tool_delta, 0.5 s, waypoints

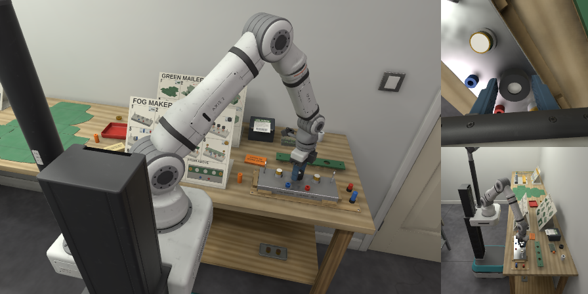R 315 674 806, 0 100 0, 65 0 76, 49. Base. Camera 734, 2 57 82, 100 -3 0

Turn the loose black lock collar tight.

R500500500500500505483 B500500500
